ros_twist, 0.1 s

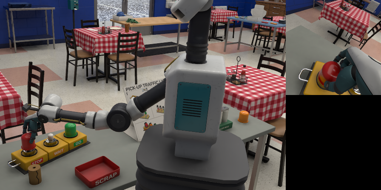R 699 -188 129, 19 25 -95, 80 -60 0, 34, tips 15 14 124, 15 79 126, 7 45 62, -10 43 56, -22 41 51. Base. Camera -19 954 854, 16 -92 -37, -98 -19 4

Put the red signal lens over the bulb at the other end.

twist: {linear: {x: 0.001, y: -0.002, z: -0.011}, angular: {x: 0.00, y: 0.00, z: 0.00}}
gripper: {position: 0.018}
thumb: {thumb_x: 0.000, thumb_y: 0.000, thumb_z: 0.000}
index: {index_x: 0.000, index_y: 0.000, index_z: 0.000}
middle: {middle_x: 0.000, middle_y: 0.000, middle_z: 0.000}
ring: {ring_x: 0.000, ring_y: 0.000, ring_z: 0.000}
little: {little_x: 0.000, little_y: 0.000, little_z: 0.000}
cmd_vel: {linear: {x: 0.000, y: 0.000}, angular: {z: 0.00}}
